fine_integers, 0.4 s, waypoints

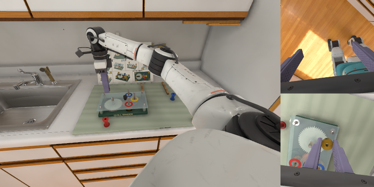R 591 -364 112, -1 1 -100, 76 -65 -1, 27. L 319 192 244, 0 0 -100, 0 -100 0, 128. Base. Head -51 35. Camera 125 -69 445, 51 -64 -57, -78 -62 0
59087,-36435,11159,-28461,-13029,150,2719,31939,19206,24373,31413,3,5,12800,0,0,0,-8968,6096

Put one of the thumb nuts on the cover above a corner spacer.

60439,-36938,10169,-28206,-13740,4,0,31950,19249,24386,31405,4,-10,12800,29,-12,-1,-8965,6096
